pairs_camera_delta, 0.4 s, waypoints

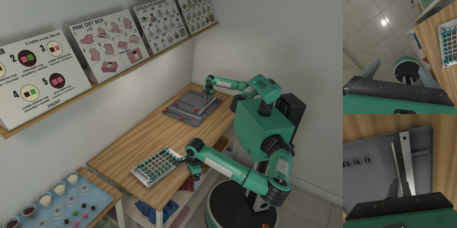R 336 -135 2379, -2 81 59, 82 35 -44, 12. L 102 320 1279, -2 81 59, -25 -57 78, 110. Base. Camera 1329, 2 -81 -59

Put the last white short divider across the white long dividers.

R: position x=+0 y=+11 z=+9 | L: position x=+0 y=+0 z=+0 rotation rx=+0.0 ry=+0.0 rz=+0.1 | base forward=+0 left=+0 turn_left=+0.0
